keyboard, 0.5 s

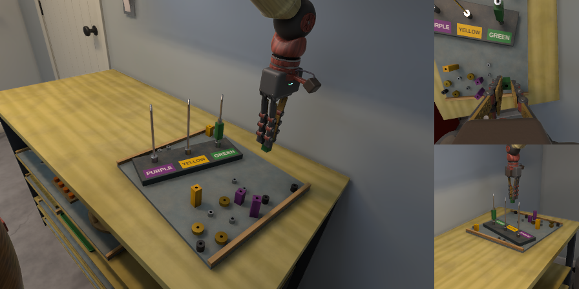R 162 339 576, 0 100 0, 76 0 65, 19. Base. Camera 496, 4 54 84, 100 -8 0

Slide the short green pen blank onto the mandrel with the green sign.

> a61 r75 w57 e7 x5
